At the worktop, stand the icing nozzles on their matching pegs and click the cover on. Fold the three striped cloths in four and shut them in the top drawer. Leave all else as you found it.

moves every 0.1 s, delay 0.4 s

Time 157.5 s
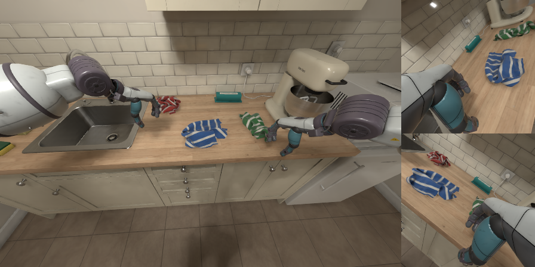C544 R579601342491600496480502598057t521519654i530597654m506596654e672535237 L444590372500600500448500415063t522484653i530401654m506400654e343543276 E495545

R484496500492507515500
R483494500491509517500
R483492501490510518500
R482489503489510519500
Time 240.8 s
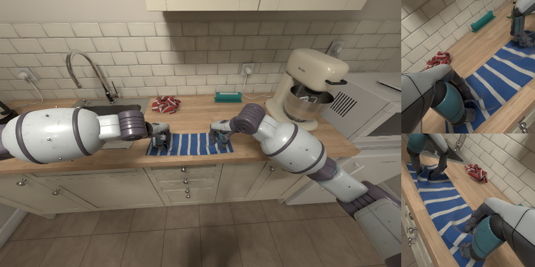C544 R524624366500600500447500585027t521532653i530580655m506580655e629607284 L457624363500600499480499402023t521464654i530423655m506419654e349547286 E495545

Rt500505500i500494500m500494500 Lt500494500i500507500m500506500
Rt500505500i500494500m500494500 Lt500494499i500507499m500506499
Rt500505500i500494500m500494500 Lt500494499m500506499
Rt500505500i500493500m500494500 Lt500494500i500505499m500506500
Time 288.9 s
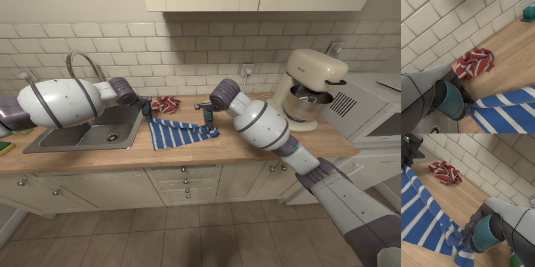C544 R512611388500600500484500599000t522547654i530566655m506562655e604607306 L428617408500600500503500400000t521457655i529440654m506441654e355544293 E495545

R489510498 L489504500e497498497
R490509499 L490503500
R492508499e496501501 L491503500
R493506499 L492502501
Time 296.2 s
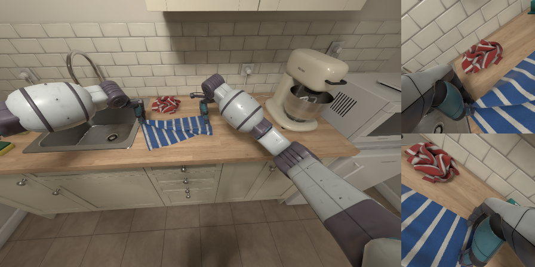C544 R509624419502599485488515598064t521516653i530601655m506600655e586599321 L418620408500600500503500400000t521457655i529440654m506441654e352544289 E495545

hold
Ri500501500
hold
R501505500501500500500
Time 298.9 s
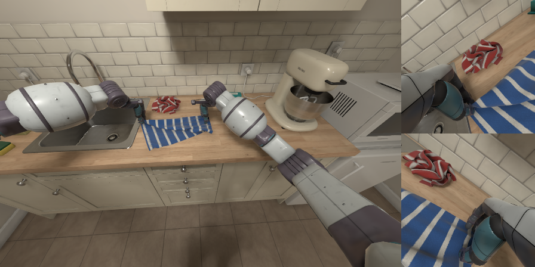C544 R509625421500600501488499599049t521522653i530591655m506592654e590604316 L418620408500600500503500400000t521457655i529440654m506441654e352544289 E495545

Ri500494500m500496500
Rt501505500i500494500m500495500
Rt501505500i500493500m500495500
Rt500505500i500493499m500495500
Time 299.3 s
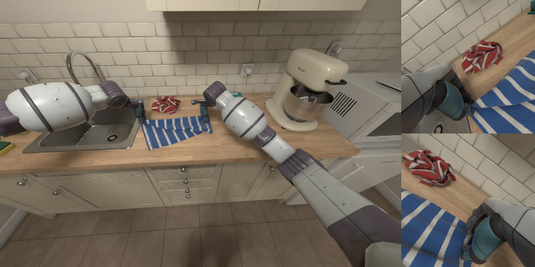C544 R509625421499600501488499599040t521526653i530587655m506586654e590604316 L418620408500600500503500400000t521457655i529440654m506441654e352544289 E495545

Rt500505500i500492499m500495500
Rt500505500i500491499m500495500
Rt500504500m500495500
R500508501t500504500i500495500m500496500
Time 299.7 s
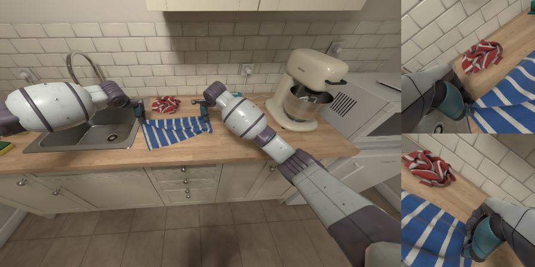C544 R509625421499600501488499599031t521531653i530584656m506581654e591604315 L418620408500600500503500400000t521457655i529440654m506441654e352544289 E495545

Rt500505500i500495500m500496500
Rt500506500i500495500m500496500
Rt500506500i500494500m500496501
Rt500506499i500493499m500496500
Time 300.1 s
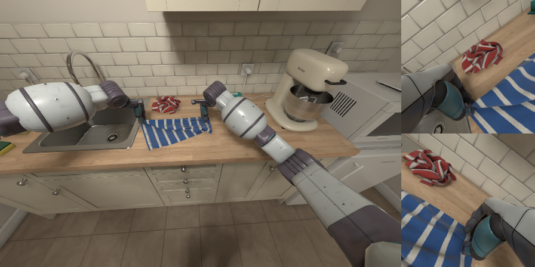C544 R509625420500600500488500599020t521534653i530576655m506575654e590604316 L418619408500600500503500400000t521457655i529440654m506441654e352544290 E495545

Rt500507499i500493499m500495500
R501508499t500506500i500493499m500495500
Rt501500500i500495500m500496500
Ri500495500m500496500
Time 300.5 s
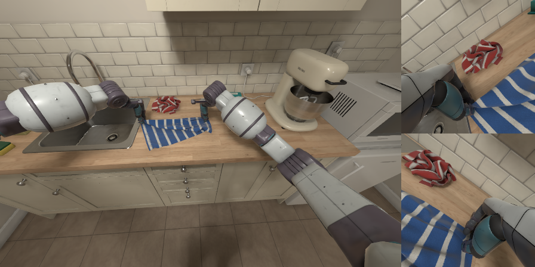C544 R509625421499600500488500599011t521540654i530571655m506570655e590604316 L418620408500600500503500400000t521457655i529440654m506441654e352544289 E495545

Ri500495500m500495500
Rt500499500i500496499
Rt500507499i500497499m500500499
Rt501513497i500495498m500499499
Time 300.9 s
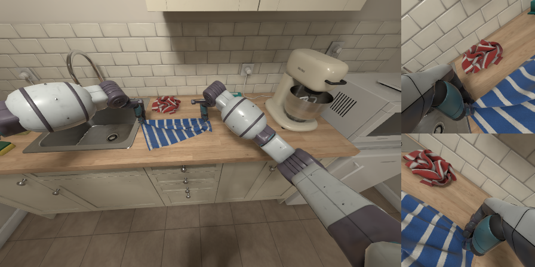C544 R509625420500600500488500599002t521542653i530564655m506565654e590604316 L418619408500600500503500400000t521457655i529440654m506441654e352544290 E495545

Rt501517495i500494497m500498498
hold
Rm500496498
hold
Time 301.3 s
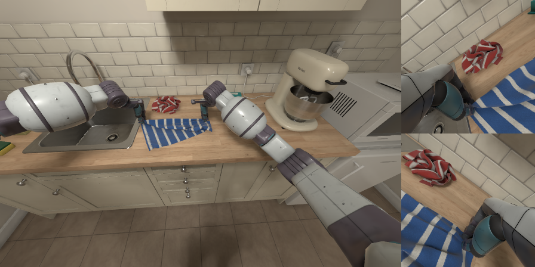C544 R509625420500600500488500599000t522543653i529557653m506563654e590604316 L418619408500600500503500400000t521457655i529440654m506441654e352544290 E495545

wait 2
R501506501 L500500501
R501504501
R501501500 L500499501
R501498500 L500497501
R502494500501501500500 L500495501500500501500
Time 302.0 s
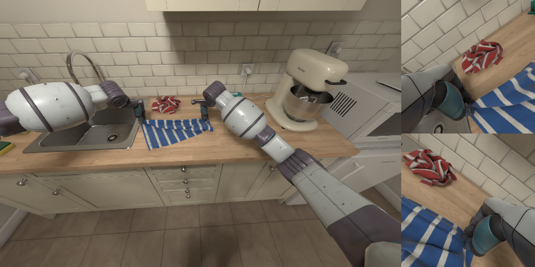C544 R509625420500600499488500599000t521544653i530556653m505562654e590604316 L418619408500600500503500400000t521457655i529440654m506441654e352544289 E495545

R501491499 L501495500
R501489498t502514496 L501495500
R502489498 L501494500
R504488498 L502492500500501500500
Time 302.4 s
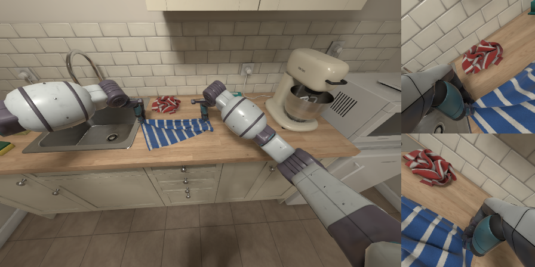C544 R509625420500600499488501599000t521544653i530556653m505562653e590604315 L418619408500600500503500400000t521457655i529440654m506441654e352544289 E495545

R504487498t503514496 L504491500
R505485497 L505490500
R506485497 L505489500
R506485497i499495498 L505489500
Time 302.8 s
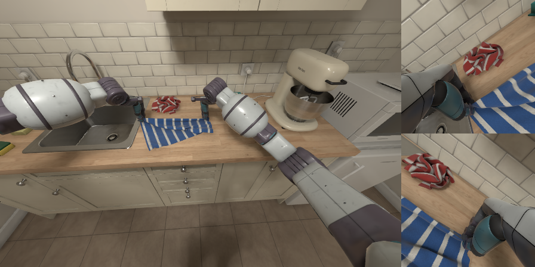C544 R510620419500600500489500599000t520545653i530556653m506560653e591602316 L418616408499600500503500400000t521457655i529440654m506441654e352543289 E495545

R506486497e506491503 L505489501500501500500e501492502
R505489498 L504491501
R504492498t503514496 L503493501
L502498500
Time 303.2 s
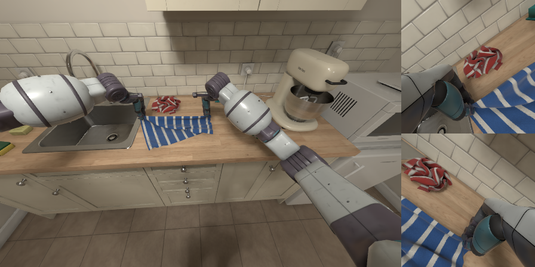C544 R512614418500600500489500599000t520545653i530556653m506560653e593601317 L420612408499600500502500400000t521457655i529440654m506441654e352542290 E495545

R500498500m501498500
hold
R500500500m500497499
Rt503514496
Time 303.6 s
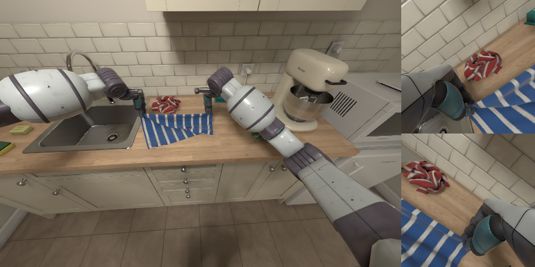C544 R514609417500600500489500599000t520546653i529557653m506561653e595598317 L422608409499600500501500400000t521457655i529440654m506441654e352540291 E495545

hold
Rt503515496
hold
R501497499m501497499 L501497498
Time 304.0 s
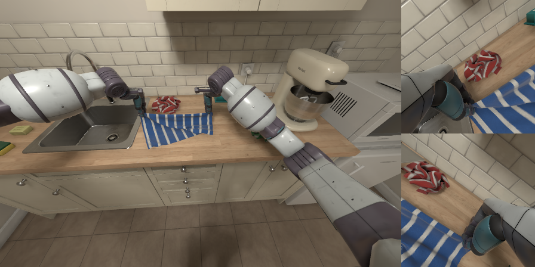C544 R514609417500600500489500599000t520546653i529557653m506560653e595598317 L422608409499600500501500400000t521457655i529440654m506441654e352539290 E495545

R503491495501499500500i500493497 L503492495501500500500
R506483491503499500500 L505484492503501500500
R509478487504499500500m500496498 L508479488504502500500
R510475485504498500500 L509475485504502500500
R510474484504498501500 L510476484504501499500
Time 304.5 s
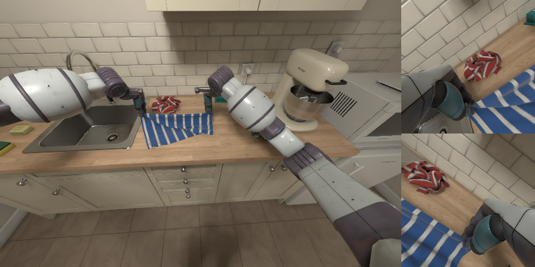C544 R514609417500600500489500599000t520546653i529558653m506561654e595598317 L422607408499600500501500400000t521457655i529440654m506441654e352539290 E495545

R510475483503498501500t503515495 L509477485504501499500e492491488
R510477483503498500500 L509478484504502500500
R509477482504498500500 L510478483504502500500
R510478482504498501500 L509480482504502500500
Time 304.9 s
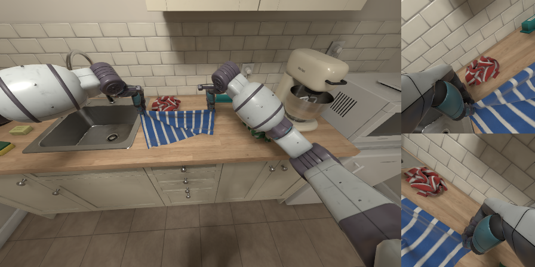C544 R518599412500600506486494599000t520546653i530557653m506560654e602597315 L426598403500600506499506400000t521457655i529440654m506441654e349537286 E495545

R510477481503498501500 L509479482504501500500
R510478481503498501500 L510480482503501500500
R510478480503498501500 L510480482503502500500
R511479479503499501500e518493493 L511481481504502499500e494493489
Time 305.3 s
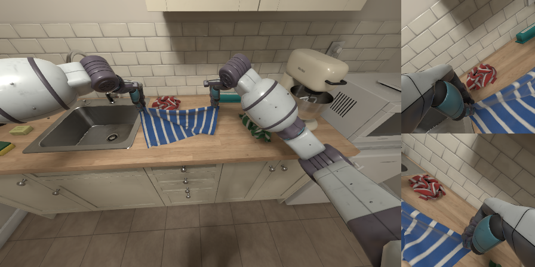C544 R522589404499599513484487598000t520546653i530557653m506560654e608595312 L429588396500599513497513401000t521457655i529440654m506441654e345534280 E495545

R511479479503499501500 L511481479504502499500
R512479478503498500500 L511482478503502500500
R511480477504498500500 L511481478503502500500
R511481477504499501500 L510483478504501500500
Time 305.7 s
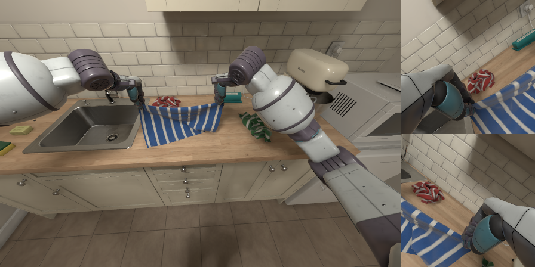C544 R526579396497598518481482596000t520546653i530557653m506560654e615593309 L433580389501598518495518402000t521457655i529440654m506441654e343532276 E495545

R509482476503499501500 L509484477504501500500
R509482476503498501500 L509484476503502499500
R507482476503498501500 L507485476503502499500e494494486
R507483475503499501500 L505486475503501500500
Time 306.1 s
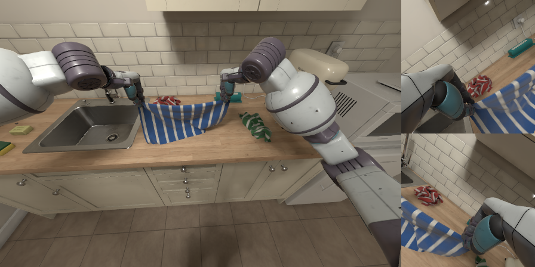C544 R530570387495597524479475595000t520546653i530557653m505560654e622591305 L438572380502597524492524403000t521457655i529440654m506441654e340531272 E495545

R505484475503499501500 L505487476503501500500
R504486477 L504490477503501500500
R503489481501500500500 L503492481
R502492486501500500500 L502494485501500500500
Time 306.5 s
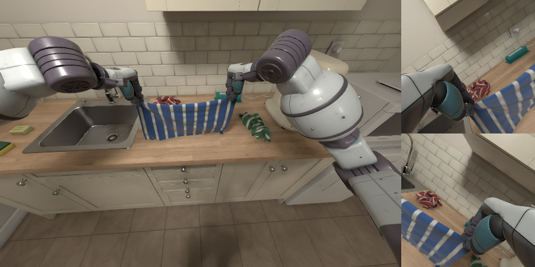C544 R533562376493595529478470593000t520546653i530557653m505560654e627589301 L441565370503595530491530405000t521457655i529440654m506441654e338529266 E495545

R501496491 L501497491
hold
hold
L500500500
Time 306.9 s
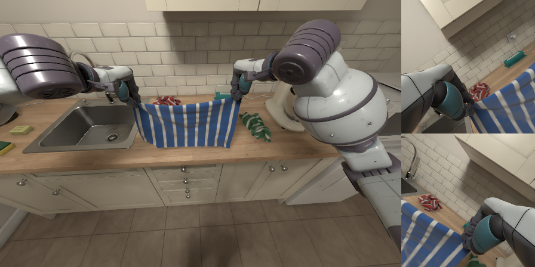C544 R535557368492594532477467592000t520546653i530557653m505560654e630588300 L442561362504594533490534406000t521457655i529440654m506441654e336529262 E495545

hold
R500499499
hold
hold
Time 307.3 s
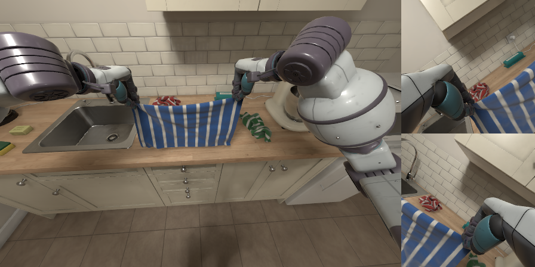C544 R535556366492594533477466591000t520546653i530557653m505560654e630587299 L442560359504594534490534406000t521457655i529440654m506441654e336529261 E495545

hold
hold
hold
hold
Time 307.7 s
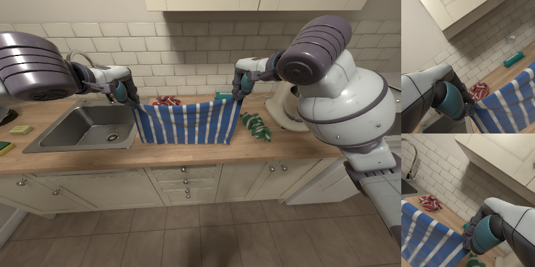C544 R535556365492594533477466591000t520546653i530557653m505560654e630587300 L442560359504594534490534406000t521457655i529440654m506441654e336529261 E495545

hold
hold
R500503504 L500504504
R499506508 L500508508
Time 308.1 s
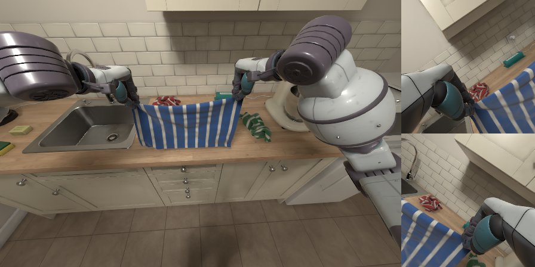C544 R535556365492594533477467591000t520546653i530557653m505560654e630587299 L442560359504594533490534406000t521457655i529440654m506441654e336529261 E495545

R499509512499501500500 L499512513499499500500
R499511515498501500500 L498514516498499500500
R498512516498501499500 L498516517497499500500e504500510
R498512516498500499500 L499516516
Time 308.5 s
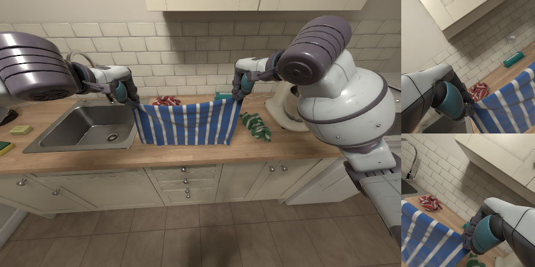C544 R535557367492594533477467591000t520546653i530557653m505560654e630588300 L442561360504594533490534406000t521457655i529440654m506441654e336530262 E495545

R498512516498500500500 L499514516499500500500
R499514516498501500500 L499516515498500500500
R499512516498501500500 L498515516498499500500
R499513516 L499515517498499500500
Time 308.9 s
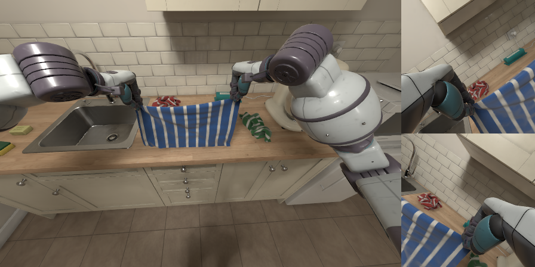C544 R534562373494595530478469593000t520546653i530557653m505560654e628589300 L442567367503595530491531405000t521457655i529440654m506441654e338531266 E495545

R498514516498501499500 L499516516498499500500
R498514516498501499500 L499516516498499500500
R498513517498501500500 L498515516498499500500
R499514517498501500500 L498515516498499500500e507501512
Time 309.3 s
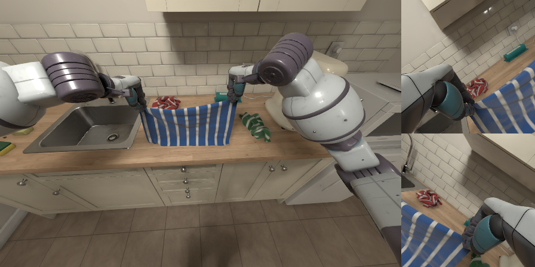C544 R534567379494596527479473594000t520546653i530557653m505560654e626592301 L442574373503596528492528404000t521457655i529440654m506441654e340533271 E495545

R499514517498501499500 L499515516498499500500
R498514517498501499500 L499515516498500500500
R498515517498501500500 L498516516497499500500
R498515516498501500500e496501503 L498516516
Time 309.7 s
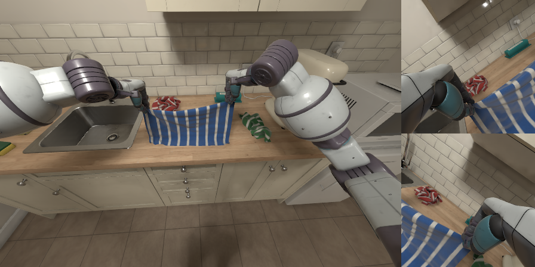C544 R534573386495597523480476595000t520546653i530557653m505560654e623593302 L441581380502597524493524403000t521457655i529440654m506441654e342535275 E495545

R499515516498501499500 L499515516498499501500
R499515516498500499500 L499515516498499501500
R499515517499500500500 L499515516498499500500
R498515516499501500500 L499516516e506503510
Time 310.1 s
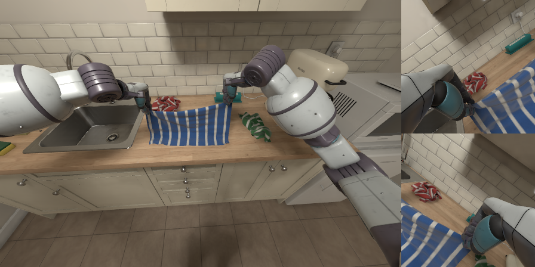C544 R533579393496598520481480596000t520546653i530557653m505560654e620594304 L441587387502598520494520402000t521457655i529440654m506441654e345536280 E495545

R498515516 L498516516499499500500
R498515515499501500500 L498515515
R499515516 L499515515
R499516516500501500500 L499516515500499500500
